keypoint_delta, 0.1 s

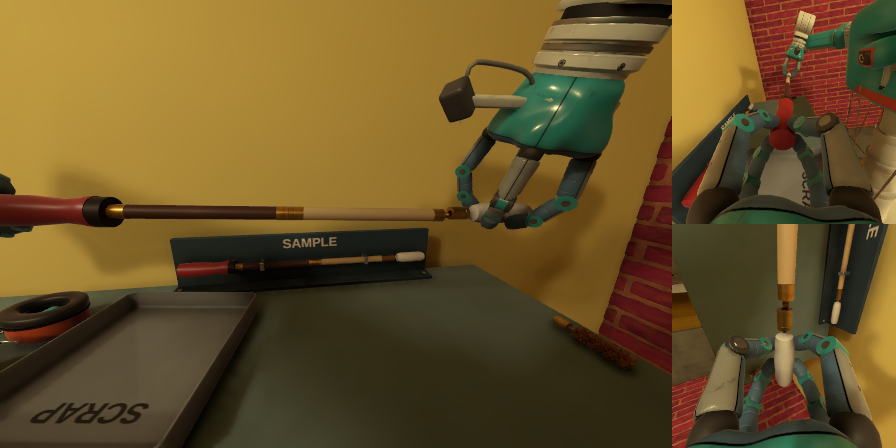R 174 46 242, -5 91 42, 64 -29 71, 24, tips 0 -18 122, 19 0 122, 0 19 122, -19 0 122. L -309 34 196, 99 -3 14, 10 -60 -79, 21, tips 0 14 121, 16 0 122, 0 -20 122, -18 0 122. Base. Camera 1094, 0 24 97, 100 0 0

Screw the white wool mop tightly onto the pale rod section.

R504500501509496510490505489t500530477i459500463m500459463r541500461 L500501500499506512502488488t498481488i465492469m494545457r542493464
